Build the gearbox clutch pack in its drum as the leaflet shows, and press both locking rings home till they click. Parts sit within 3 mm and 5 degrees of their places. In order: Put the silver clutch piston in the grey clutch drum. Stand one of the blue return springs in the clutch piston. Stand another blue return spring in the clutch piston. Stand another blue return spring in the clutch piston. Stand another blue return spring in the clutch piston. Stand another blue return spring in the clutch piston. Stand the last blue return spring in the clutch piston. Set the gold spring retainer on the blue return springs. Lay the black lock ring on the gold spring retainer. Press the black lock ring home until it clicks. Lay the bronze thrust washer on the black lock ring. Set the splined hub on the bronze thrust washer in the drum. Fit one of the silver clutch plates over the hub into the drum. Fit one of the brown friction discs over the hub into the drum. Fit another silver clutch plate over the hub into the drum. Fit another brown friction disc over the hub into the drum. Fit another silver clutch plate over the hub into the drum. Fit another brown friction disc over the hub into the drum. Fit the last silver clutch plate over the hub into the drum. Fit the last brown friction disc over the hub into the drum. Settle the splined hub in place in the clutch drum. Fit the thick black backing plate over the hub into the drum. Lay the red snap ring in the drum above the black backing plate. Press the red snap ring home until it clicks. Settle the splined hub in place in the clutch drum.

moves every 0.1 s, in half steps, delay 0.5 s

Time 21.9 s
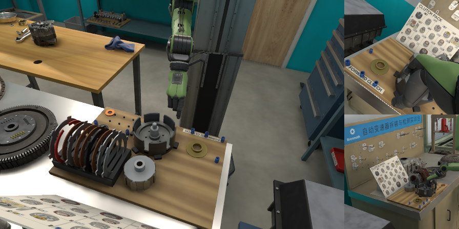C542 R519632395508600498483500401033t515513625i515580625m506543574r490540566e516572492

hold
hold
hold
hold
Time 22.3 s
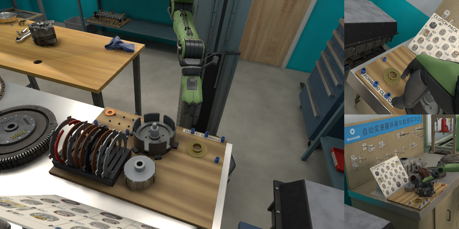C542 R530632390508600500496500400033t515513625i515580625m506543574r490540566e515572486

R502520501
R503538503
R503530500
hold
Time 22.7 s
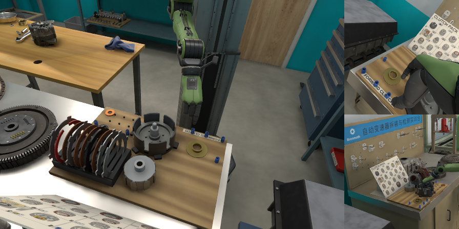C542 R530632390508600499496500400033t515513625i515580625m506543574r490540566e515572486

hold
hold
R502520501t500508500i500492500
R503540500t500511500i500488500
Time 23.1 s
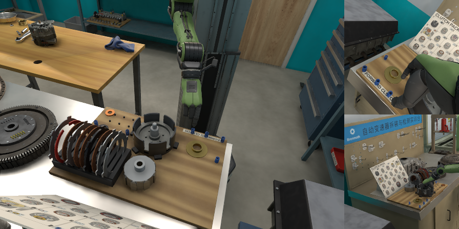C542 R530637390509600500496500400033t515513625i515580625m506543574r490540566e516572486

R503546500t500511500i500488500
R504542498500500500500t500504500i500494500
R503536500t500503500i500497500
R502526501t500501499i500497499
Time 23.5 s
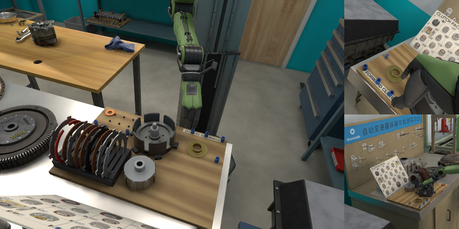C542 R530638390509600499496500400031t515515625i515578625m506543574r490540566e516573485

R500514500t500506498i501493498m500500498r500500499
Rt500502500i500498500m500500501r500500501
R500500500t500505499i500496499m500500499r500500499
Rt500506499i500495499m500500497r500500497
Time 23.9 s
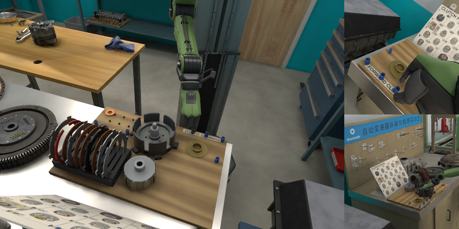C542 R531647390509600500496500400016t515524625i515567626m506543574r490540566e517573483

Rt500502501i500498501m500500501r500500501
Rt500501501m500500502r500500501
Rt499501501i500499501r500500502
Rt499504500i500497500
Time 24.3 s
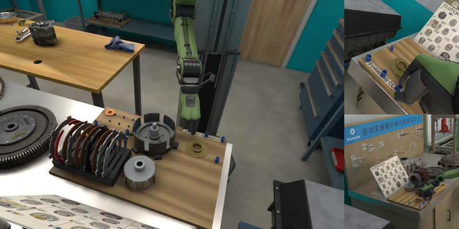C542 R531650390509600500496500400011t516528624i516563625m506543574r490540566e517574482

Rt500502499i500497499
Rt501506498i501493498m500500498r500500499
R500496500t501508498i501491497m500500497r500500497
R500474500m500500497
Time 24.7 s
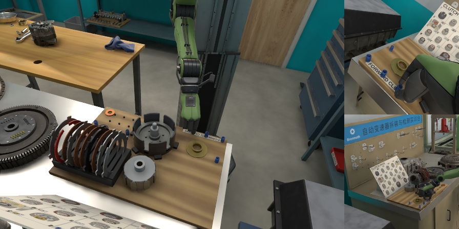C542 R531649390509600500496500400006t515531624i516561626m506543574r490540566e517574482

R500446500i501493498m500500497r500500497
R500422500m500500497r500500497
R500408500m500500497
R493402499502500501500m500500497r500500497
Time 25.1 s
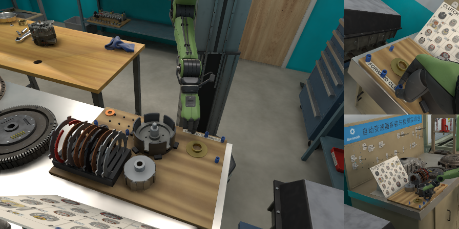C542 R531649390509600500496500400002t515533624i516558625m506543573r490540565e517574482

R479404497502504504500
R453422493502508504500m500500497r500501497
R431442490502514507500
R414462489501518508500m500500497r500501498
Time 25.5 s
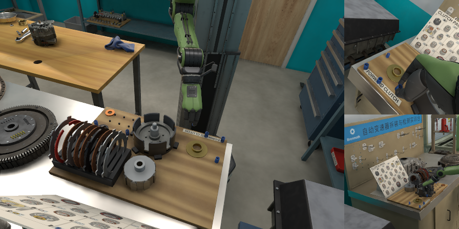C542 R531637390509600499496500400002t515534624i516558625m507544569r490540561e516573485

R406476487499518510500
R403486487498518509500
R403492487496520507500m500501498r500501499
R411520489497520503500
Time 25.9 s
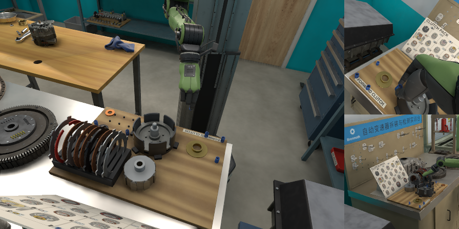C542 R522617389505600500490501400002t515534624i516558625m507544566r490541558e505571485

R427550489497518497500
R451576492498516493500
R474588496499514489500
R491584498499512489500
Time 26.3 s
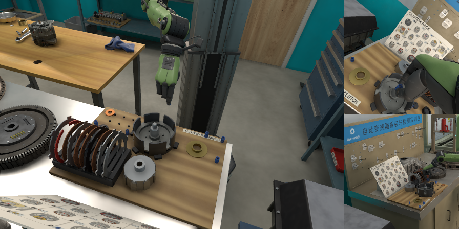C542 R504614387500600499478499402002t515534624i516558625m507544564r490541557e488566482

R497570497499508492500
R498540499500504494500
hold
hold
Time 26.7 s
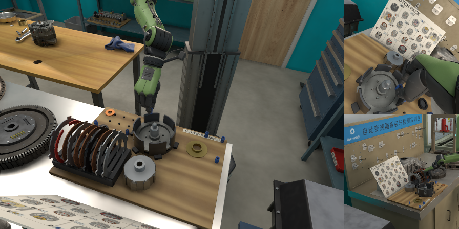C542 R491626385503600497466498406002t515534624i516558625m507545563r490542556e478561480

hold
R500500500
hold
R500506497
